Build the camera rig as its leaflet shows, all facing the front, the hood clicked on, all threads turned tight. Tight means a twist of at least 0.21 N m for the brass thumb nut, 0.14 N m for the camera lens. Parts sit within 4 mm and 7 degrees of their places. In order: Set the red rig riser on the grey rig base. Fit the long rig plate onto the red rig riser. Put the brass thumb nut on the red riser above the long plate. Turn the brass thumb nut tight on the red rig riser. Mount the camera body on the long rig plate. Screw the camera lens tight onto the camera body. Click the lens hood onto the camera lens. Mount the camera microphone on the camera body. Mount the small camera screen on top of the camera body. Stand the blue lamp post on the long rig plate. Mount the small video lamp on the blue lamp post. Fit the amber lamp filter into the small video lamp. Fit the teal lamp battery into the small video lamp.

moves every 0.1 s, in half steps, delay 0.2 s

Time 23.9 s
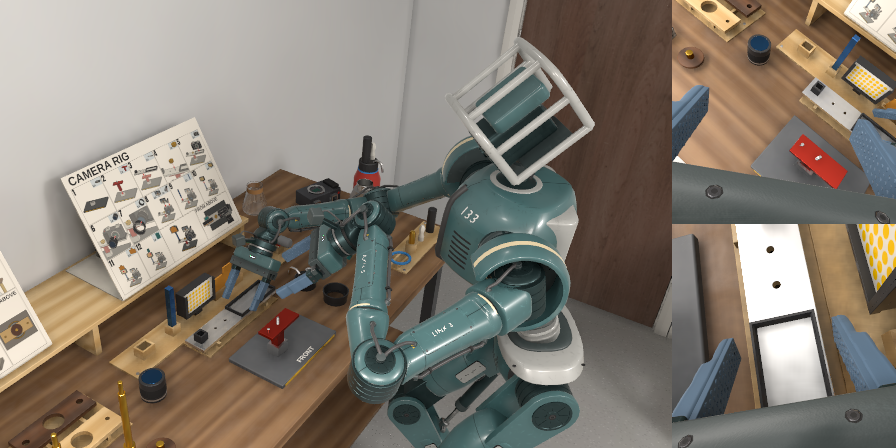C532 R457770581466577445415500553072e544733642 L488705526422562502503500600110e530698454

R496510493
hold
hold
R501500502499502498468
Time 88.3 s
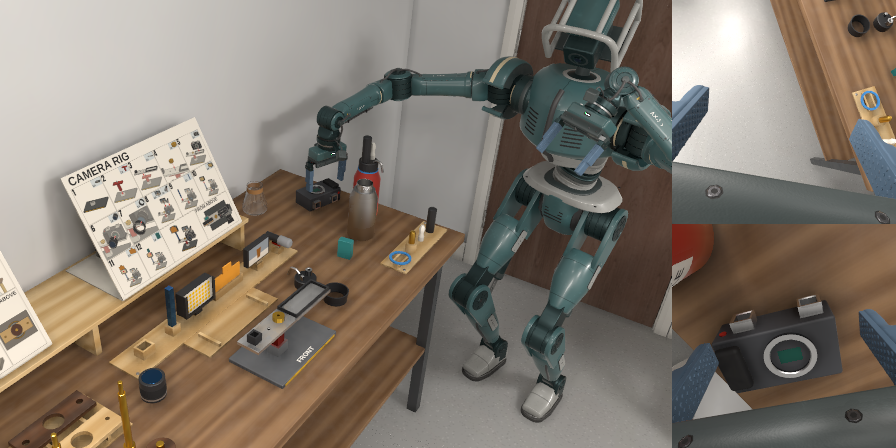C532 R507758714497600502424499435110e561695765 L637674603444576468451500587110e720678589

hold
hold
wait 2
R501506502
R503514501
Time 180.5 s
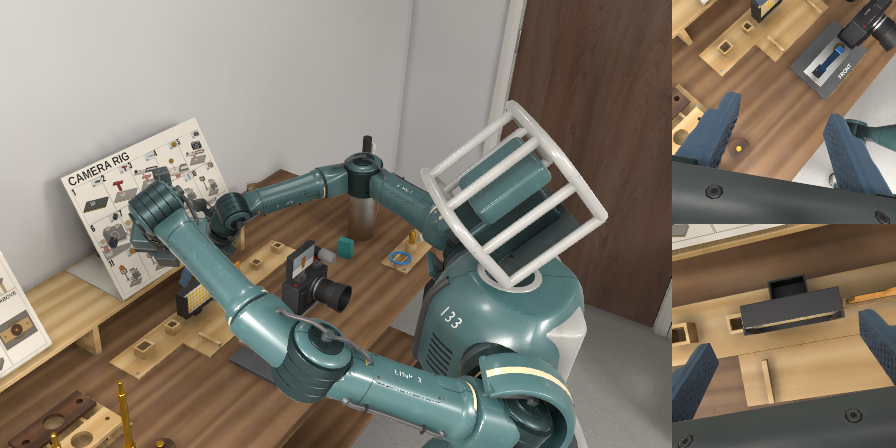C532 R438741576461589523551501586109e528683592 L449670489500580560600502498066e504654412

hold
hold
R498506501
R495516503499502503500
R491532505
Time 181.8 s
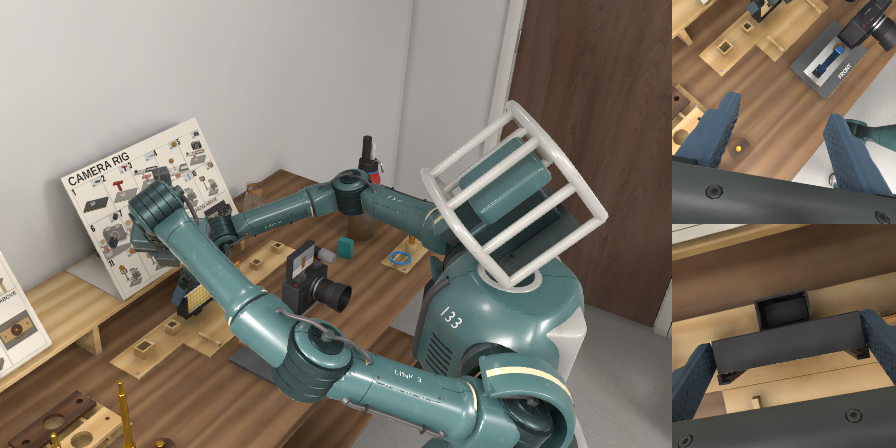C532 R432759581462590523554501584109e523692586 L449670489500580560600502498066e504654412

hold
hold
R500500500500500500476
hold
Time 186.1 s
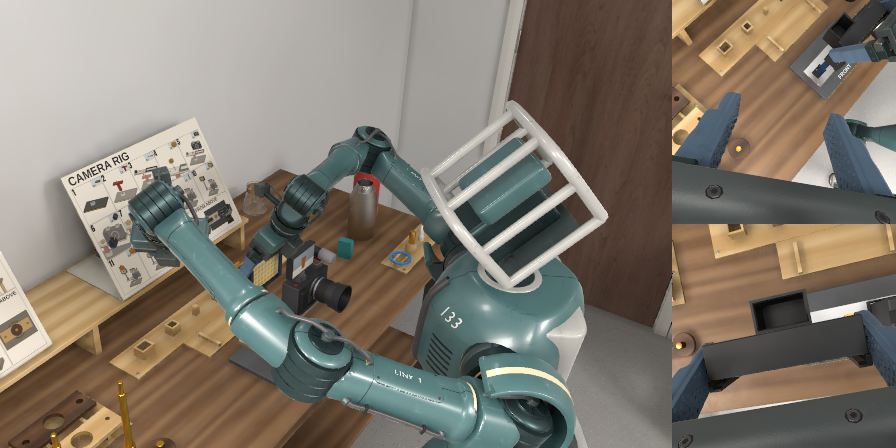C532 R474707533459589519552506585103e529667589 L449670489500580560600502498066e504655412

R501520497
R502514499
R500508500
hold
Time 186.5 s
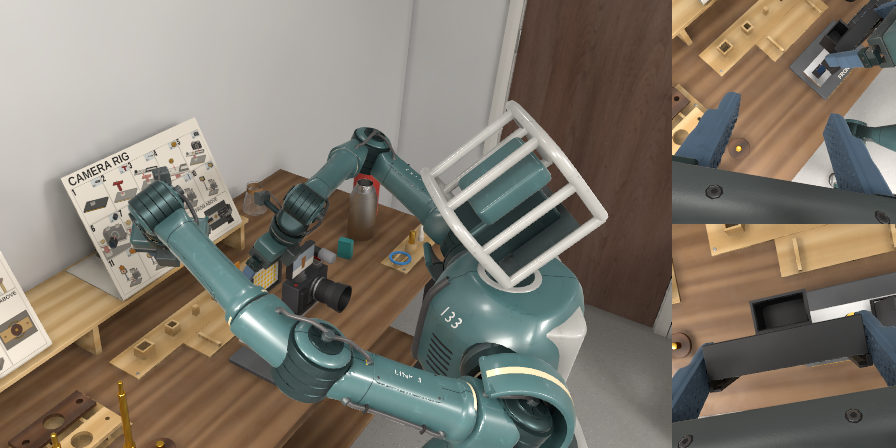C532 R474711533459589519552506585103e529667589 L449670489500580560600502498066e504654413

R500504500500500500500
hold
hold
R500504500499500498510
hold
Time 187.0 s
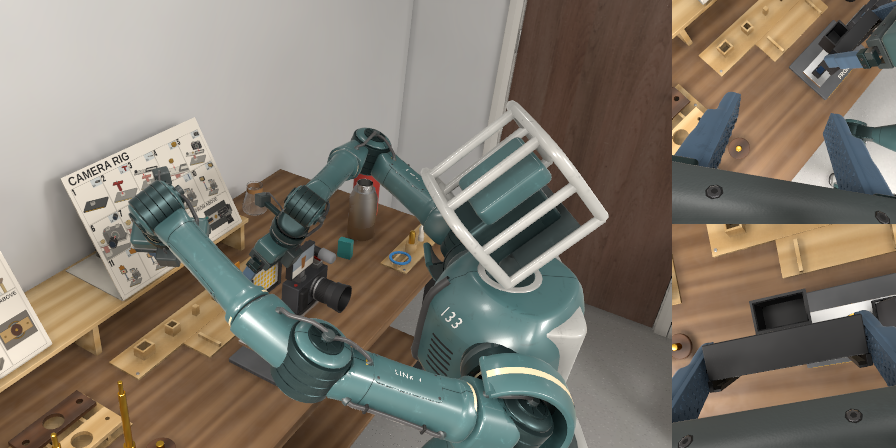C532 R474711533458589520552506585103e529668590 L449670489500580560600502498066e504654412

hold
hold
R502496499
R505490497
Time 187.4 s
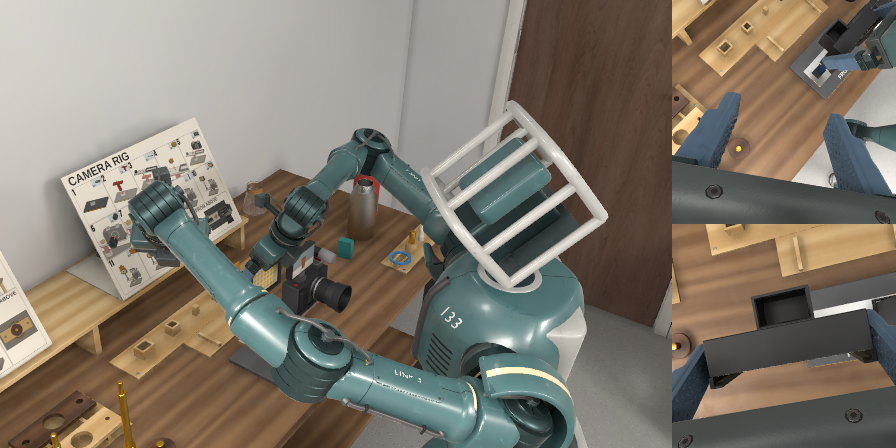C532 R474712533459589519552506585110e529668590 L449670489500580560600502498066e504655412

R511474496501500502500
R518456495
R515448506500500500460
R506446528502502499460
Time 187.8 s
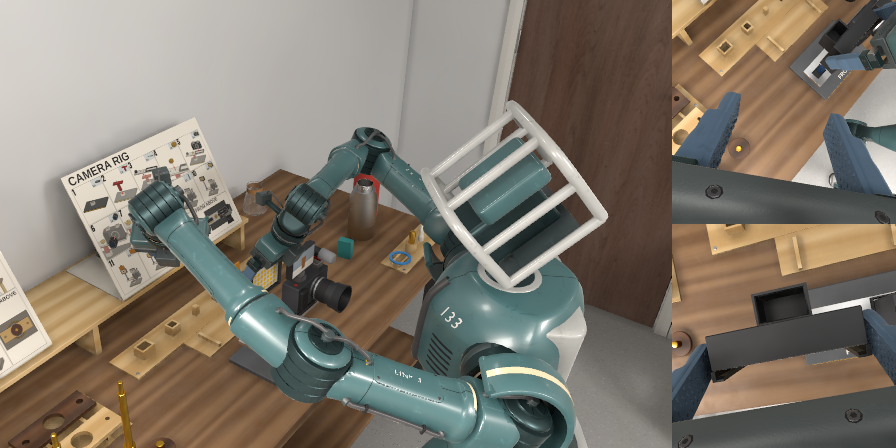C532 R475710533459589519553506585110e529667590 L449670489500580560600502498066e504655412

R491464559501502497460
R475494584500502496463
R462528598
R457552601500500496500
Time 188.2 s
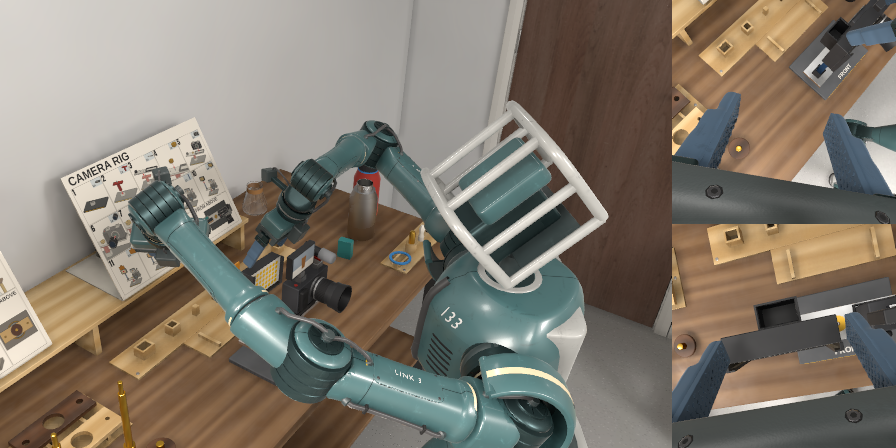C532 R477699538459589520553506585086e534664592 L449670489500580560600502498066e504654412

R456566599500500496500e536532528
R457572596502500495500
R457570596
R456572599501500497500
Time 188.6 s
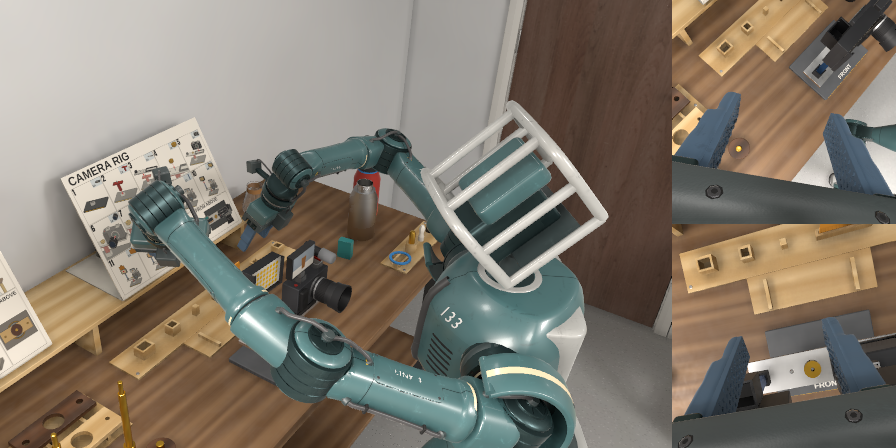C532 R469707557462590519554504584058e542672600 L449670489500580560600502498066e504655412

R458574598501500497500
R458576595501498497500
R461572592
R464566588
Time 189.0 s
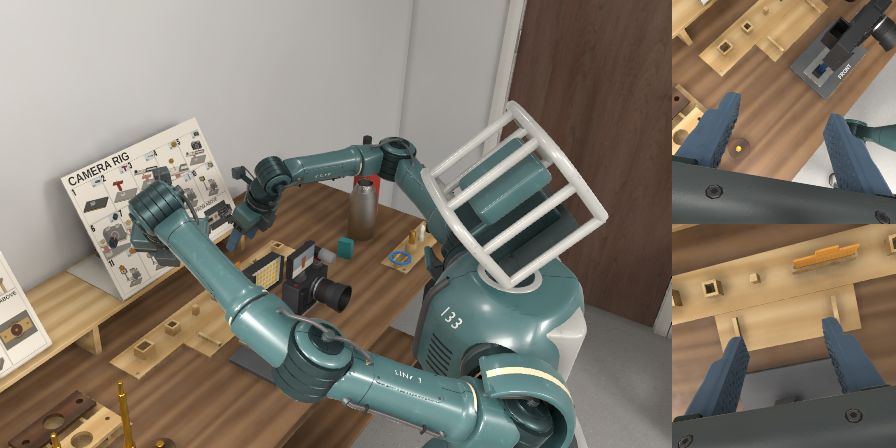C532 R460722579465591520554502584058e546679603 L449670489500580560600502498066e504655413

R469554569503500501500
R477536546
R486518524
R495506507501500502500
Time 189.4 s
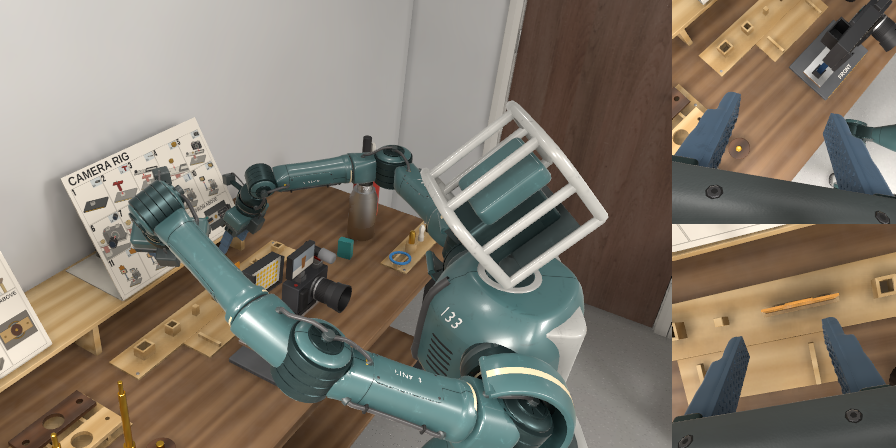C532 R453737599466592520553501585058e545683602 L449670489500580560600502498066e504655413

hold
hold
hold
R499506503
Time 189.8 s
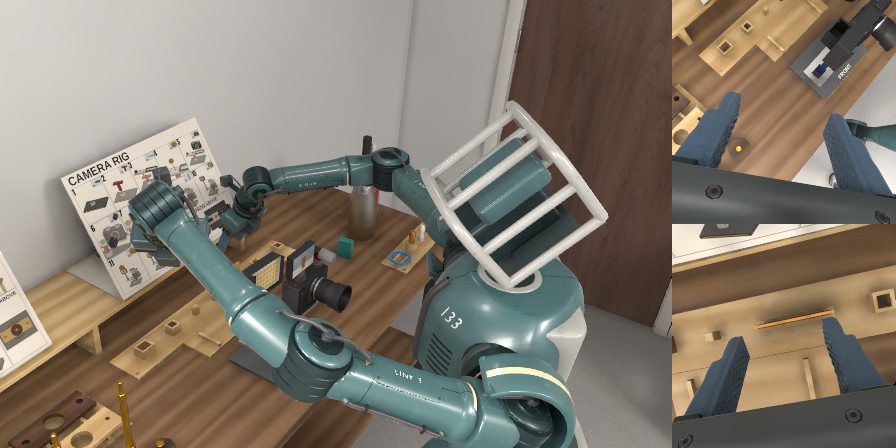C532 R451741604465591522553500585058e544684602 L449670489500580560600502498066e504655413

R496516505
R493532508
R491546509498502501500e492506493
R491556509
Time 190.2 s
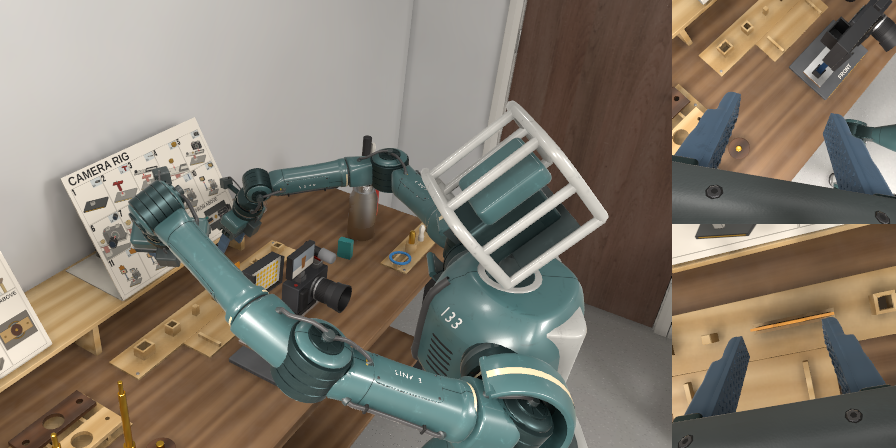C532 R450743604465591522553500585058e543685602 L449670489500580560600502498066e504655413

R490558507
R491552505
R493538504
R496526502
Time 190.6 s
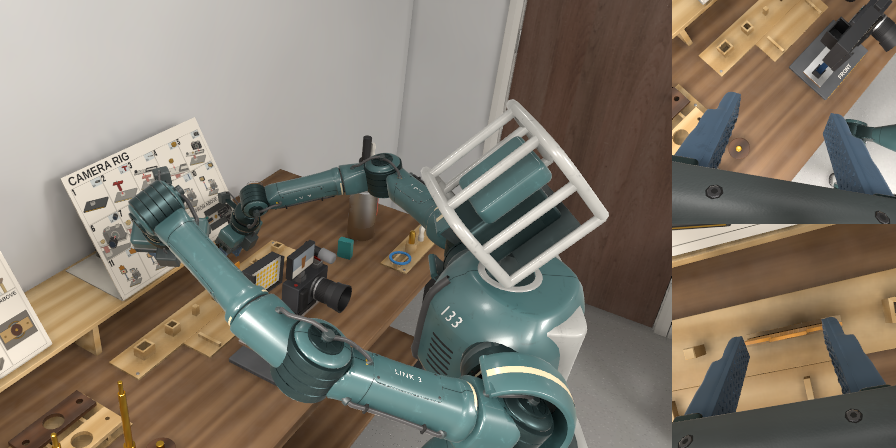C532 R448755606465591522554501584058e540687600 L449670489500580560600502498066e504654412

R498514501
R500506500
hold
R500500500500500500460
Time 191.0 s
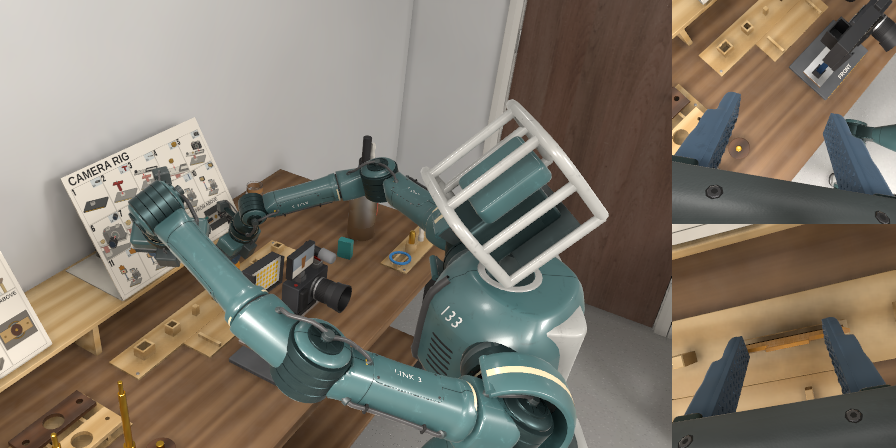C532 R447760607465591522554501584058e539690599 L449670489500580560600502498066e504654412

R500500500500500500460
R500500500500500500460
R500500500500500500468
hold
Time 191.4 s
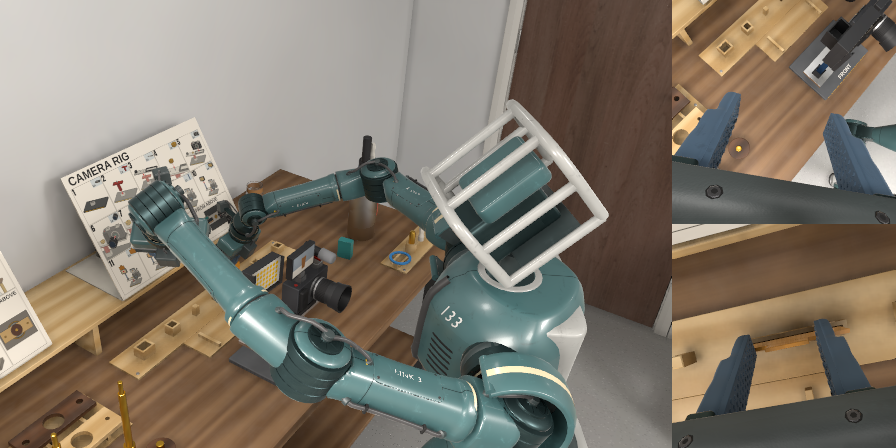C532 R447760607465591522554501584042e539690599 L449670489500580560600502498066e504654412

hold
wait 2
R500494500
R500486500
R500474500
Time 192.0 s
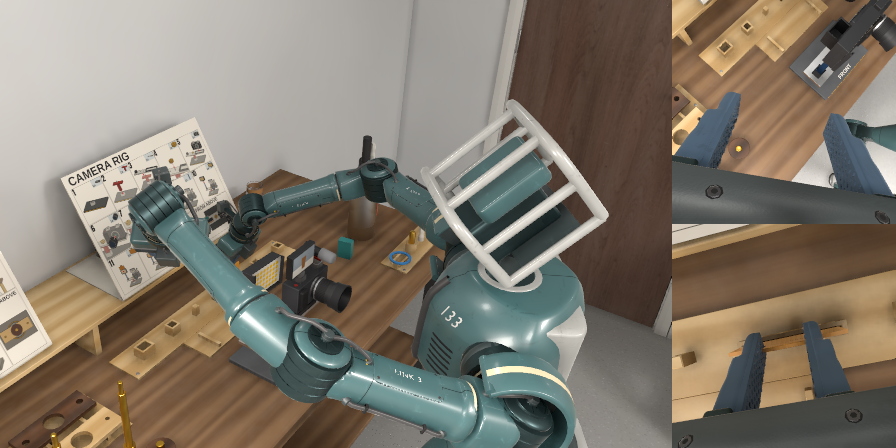C532 R447760607465591522554501584030e539690599 L449670489500580560600502498066e504654412

R499462498
R501446490498498501500
R505432477497494499500
R512418459494490497500
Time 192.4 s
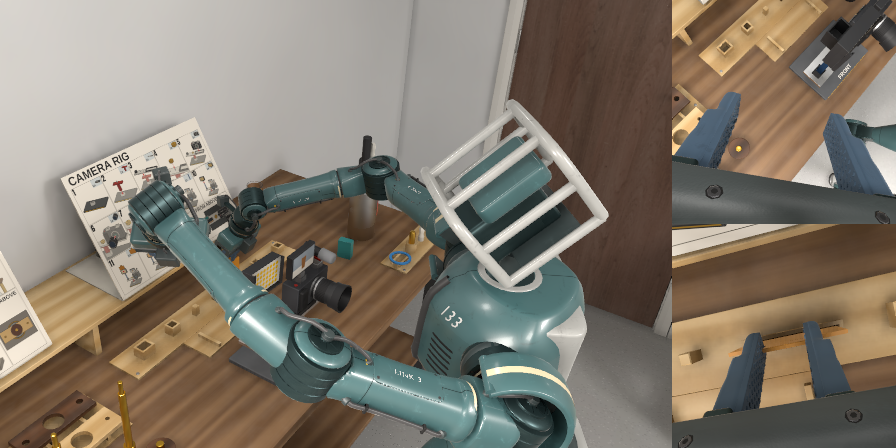C532 R447755607465591522554501584030e539688600 L449670489500580560600502498066e504654412

R517410439490488494500
R523406426486486492500
R527404419485486490500e504462498
R529404418484488491500e500462496
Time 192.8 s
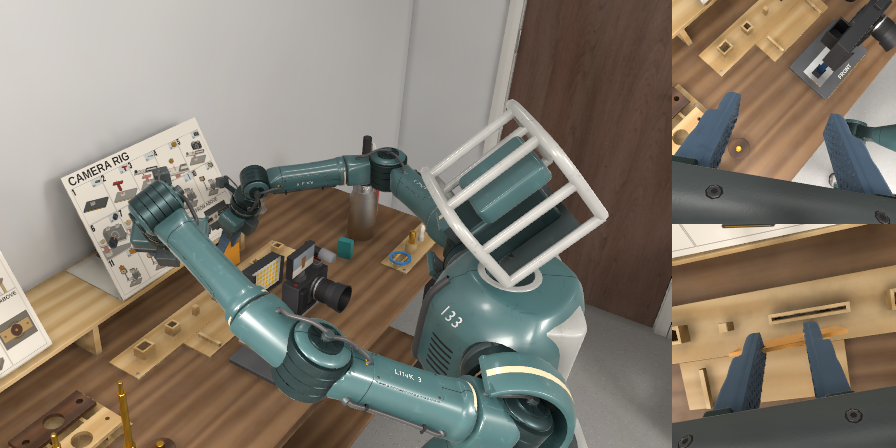C532 R450738598465593515548504587030e542683601 L449670489500580560600502498066e504654412

R531402415485490492500
R531404415487494493500
R532408417491498496500
R537408416494502497500
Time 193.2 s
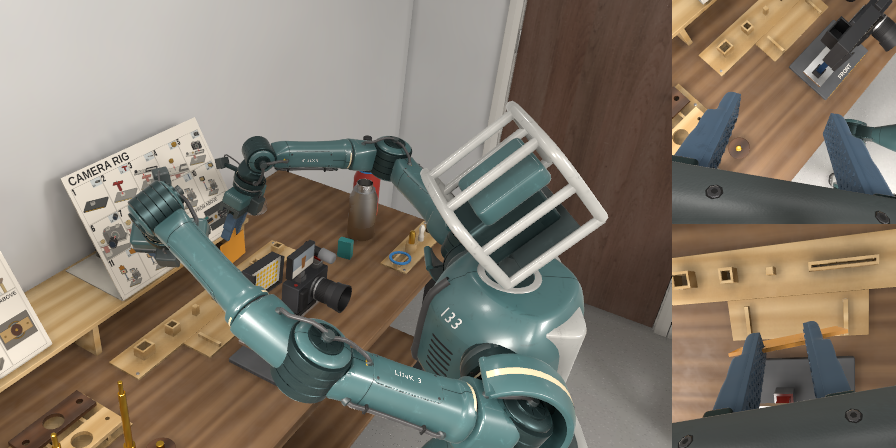C532 R455717580470595501541512591030e543676601 L449670489500580560600502498066e504655413

R541410421496506497500
R545414419500506500500
R549422419504508500500
R555436418509510500500
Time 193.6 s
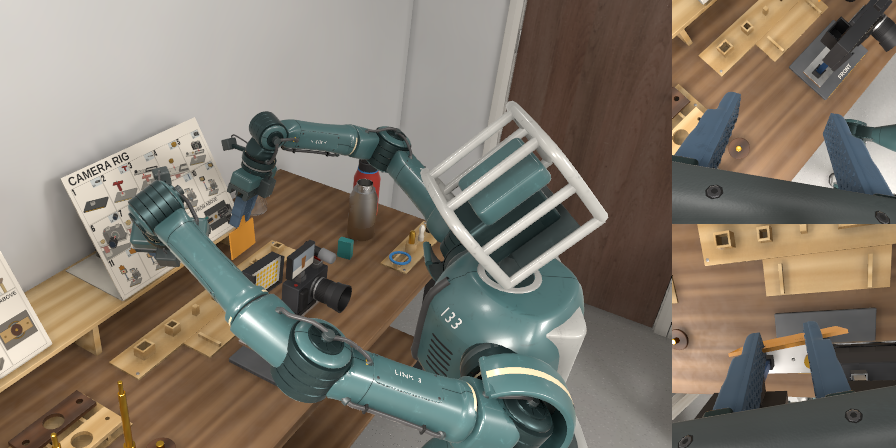C532 R463697562472596496542516590030e540669598 L449670489500580560600502498066e504655413

R558454414514512504500e483450468
R555482418517512511500
R549502423519512515500
R534514445514508513500
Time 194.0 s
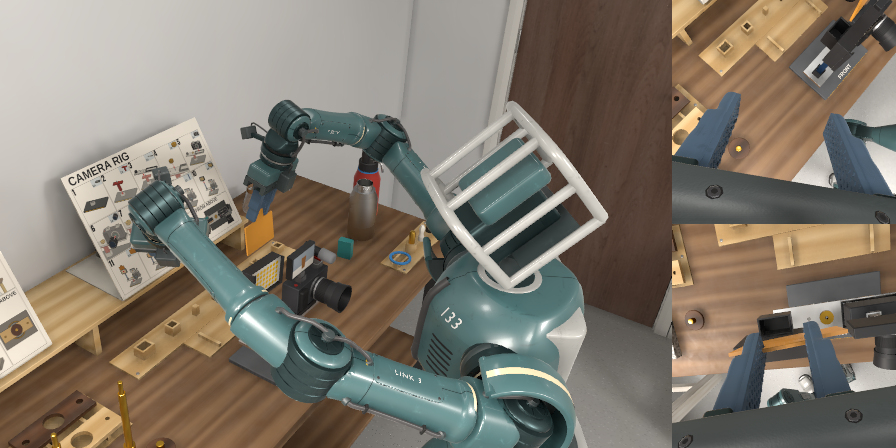C532 R475683544470595505548511587030e537660592 L449670489500580560600502498066e504655413

R519514467508506511500
R508510485
R502504495501500502500
hold
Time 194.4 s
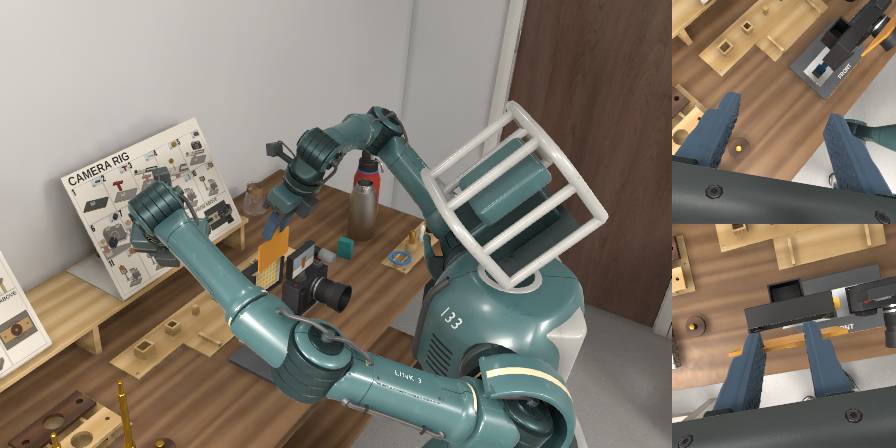C532 R482684531462591518553506585030e533654587 L449670489500580560600502498066e504655413

hold
hold
hold
R498498501
hold
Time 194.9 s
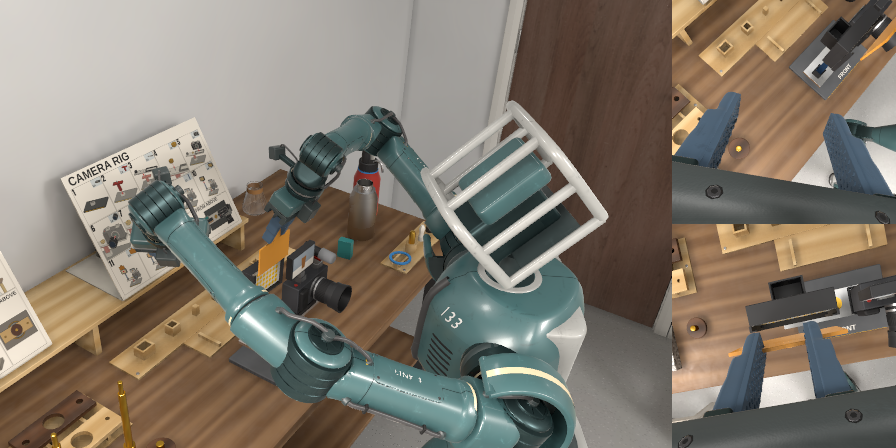C532 R483685530461590518553506585030e533654587 L449670489500580560600502498066e504655413

hold
hold
R498500505
R496500509498500501500
R492502514495500503500
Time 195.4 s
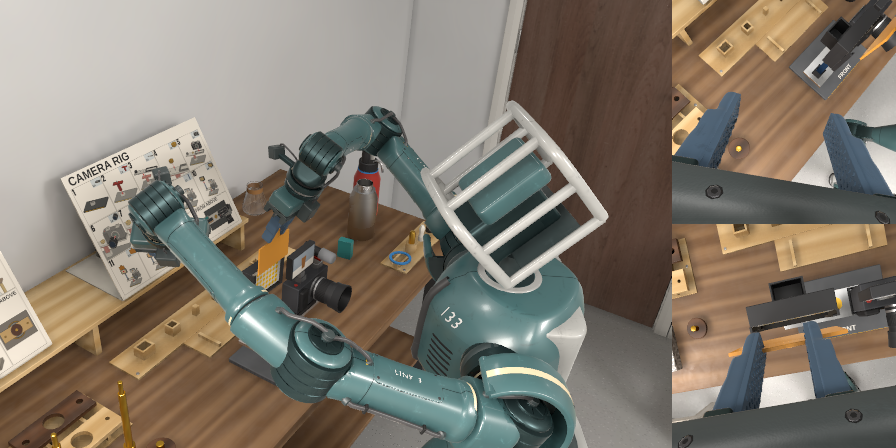C532 R482685531461590518553506585030e533654587 L449670489500580560600502498066e504655413

R489504517493500504500
R492506514
R495508507497500499500
R496510502
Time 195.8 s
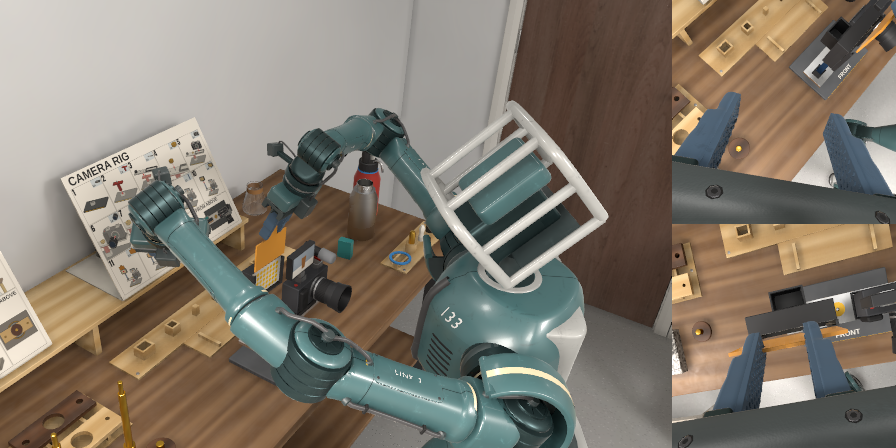C532 R481685534460590515553510584030e535656589 L449670489500580560600502498066e504655412

R498512501498500501500
R499514498
R501514497
R501512497
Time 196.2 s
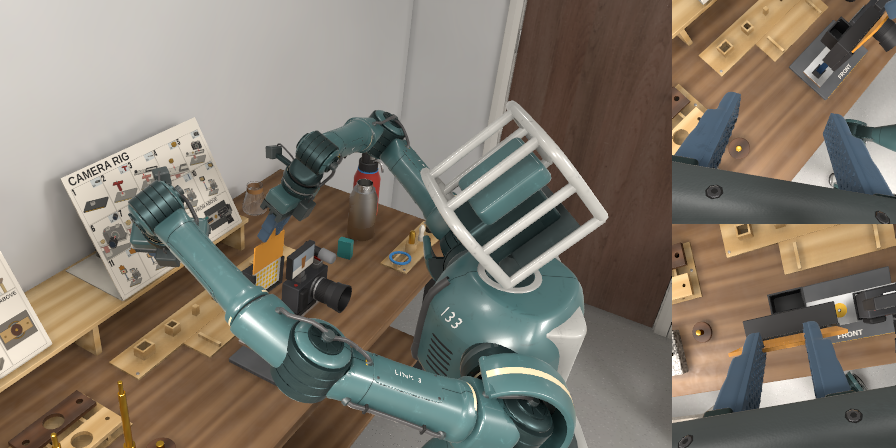C532 R480687534460590514553511584030e535658590 L449670489500580560600502498066e504655412

R500508500
hold
hold
hold
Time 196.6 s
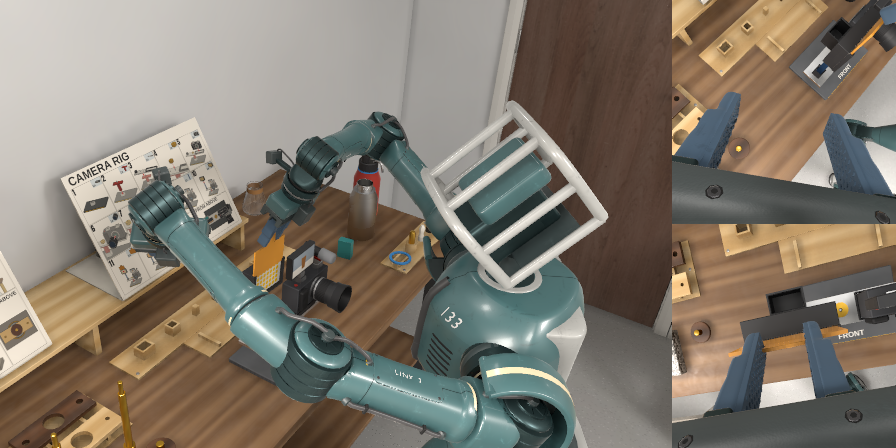C532 R480690534460590514553511584030e535659591 L449670489500580560600502498066e504655413

R499506498
R499512498
R499522498
R499528498
R499534498
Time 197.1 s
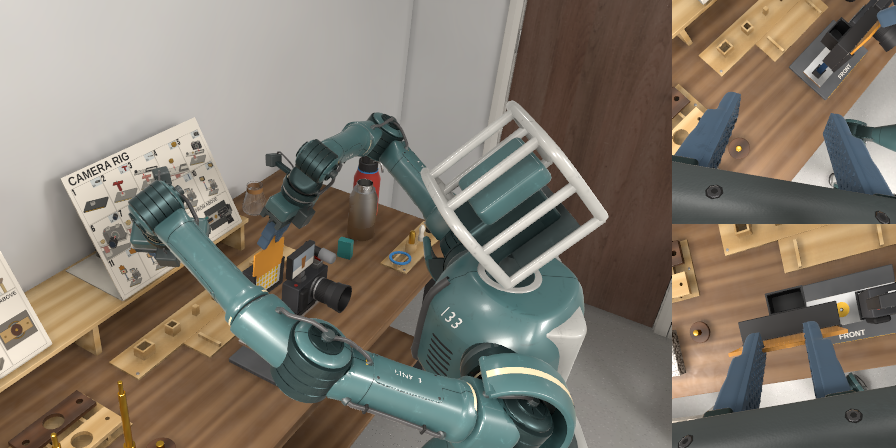C532 R480691534460590514553511584030e535659591 L449670489500580560600502498066e504655413

R496534497
R496532497e498506501
R499528498
R499520498
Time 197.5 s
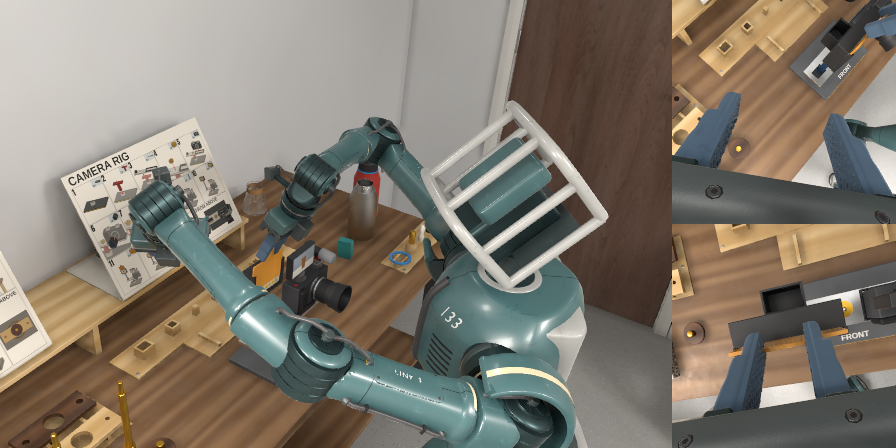C532 R479699533460590514553511584030e534662592 L449670489500580560600502498066e504655413

R499512498
hold
hold
R500500500
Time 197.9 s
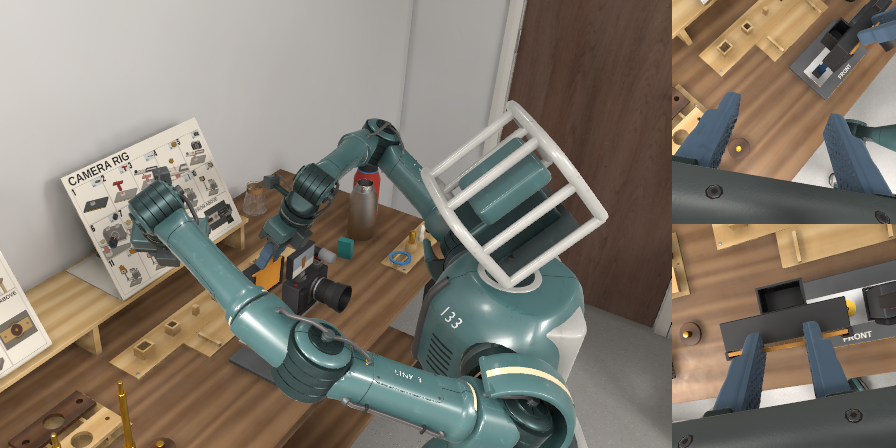C532 R479702533460590514553511584030e534663592 L449670489500580560600502498066e504654412

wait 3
R500502500
R500504500
R500504500
R500506500
hold
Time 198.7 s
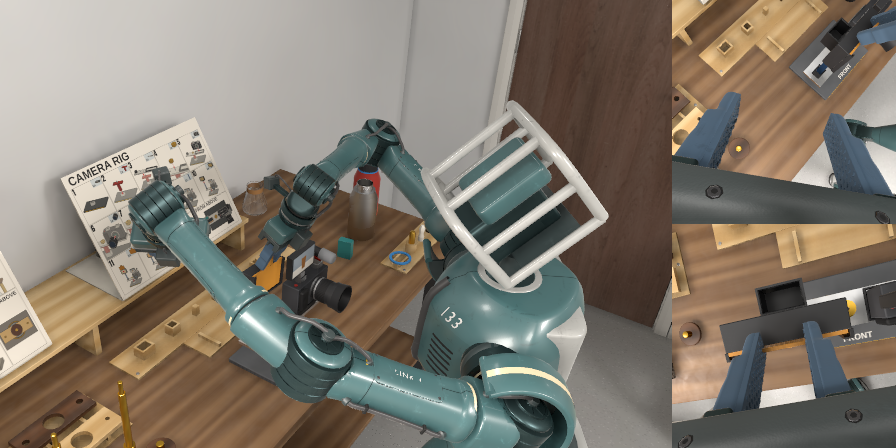C532 R479703533459590514553511584030e534663592 L449670489500580560600502498066e504654412

hold
R500506500499500498515
hold
R498504501
hold
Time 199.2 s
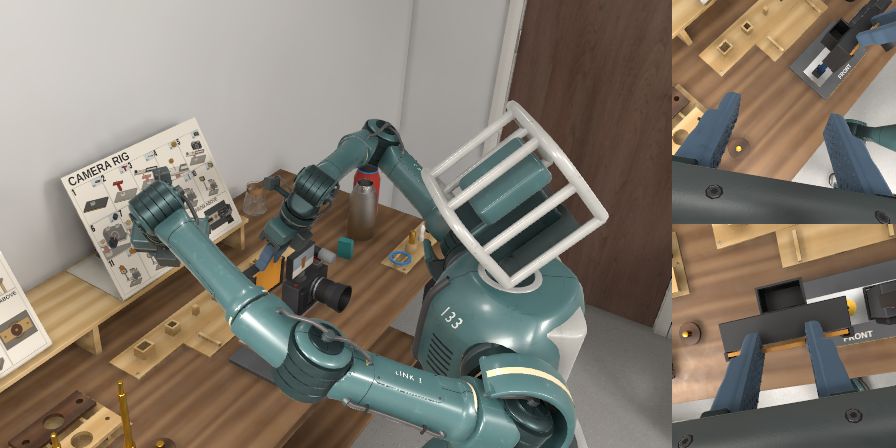C532 R479703533460590514553511584037e534663592 L449670489500580560600502498066e504655412

R500498500
R504492498
R506484499501500502500
R513468495
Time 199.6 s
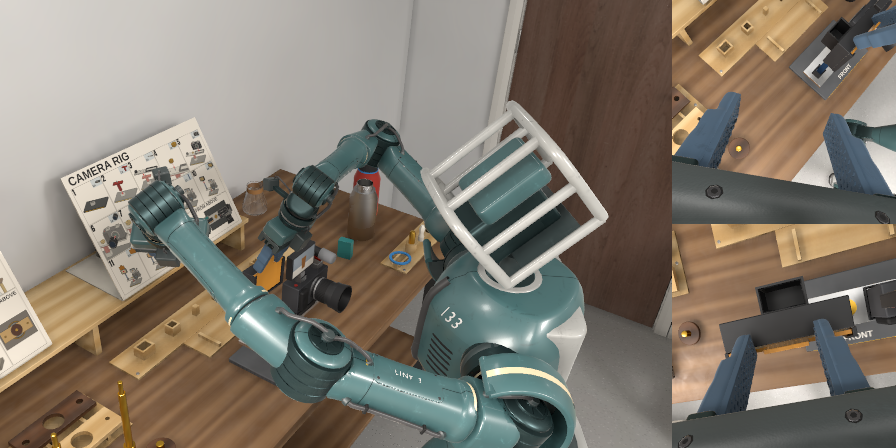C532 R479703533460591514553511584045e534664592 L449670489500580560600502498066e504655412

R513454491498502501510
R496450480488512507500
R470454471476520511500
R434466463460530515500
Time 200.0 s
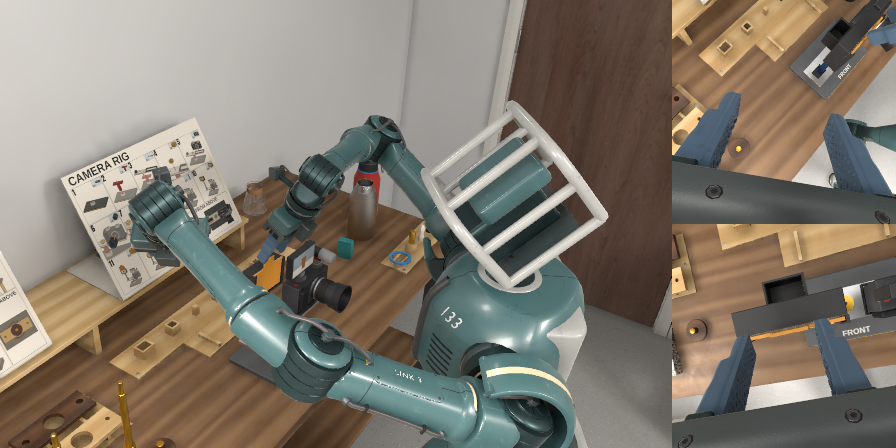C532 R481696531459590513554513583051e534661591 L449670489500580560600502498066e504654413

R404480457448540517500e476510486
R387488459435542515500e475520488
R382490466426538511500e480534497
R387492477419528505500e489550508
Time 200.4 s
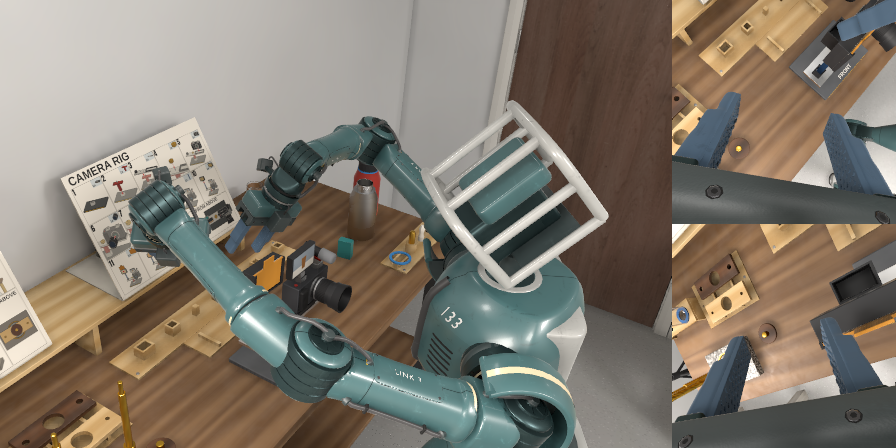C532 R468689524451587499567538563055e530660588 L449670489500580560600502498066e504654412

R398492487412520502500e495562516
R415488503409510504500e508572527
R434486517409502508500
R457486537411500516500
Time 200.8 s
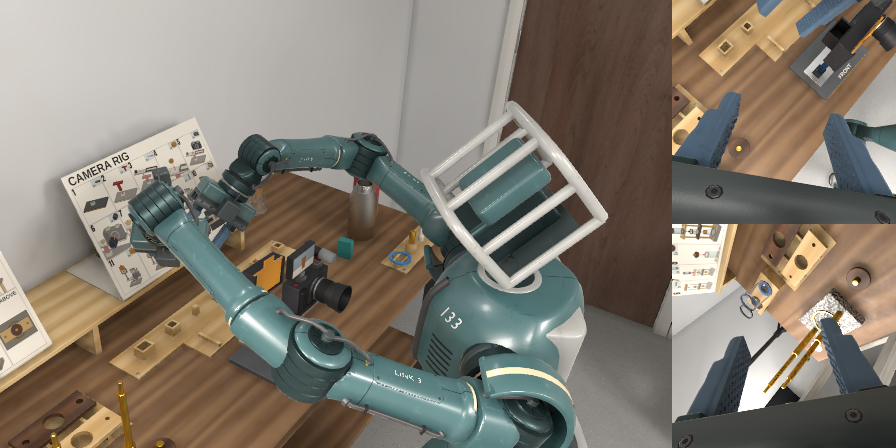C532 R442687519443570458575566510055e527670588 L449670489500580560600502498066e504655413

R472488554414502522500
R491496567428508523500
R507506571444512523500
R520514574455514522500
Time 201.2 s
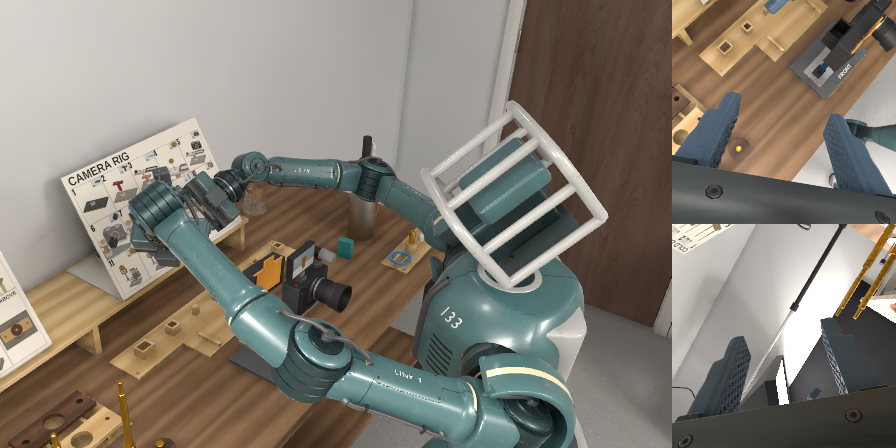C532 R434684528436525427565567465055e534688596 L449670489500580560600502498066e504655412

R528524576469516519500
R533530578479518516500
R539532577487516514500
R545538578498516513500
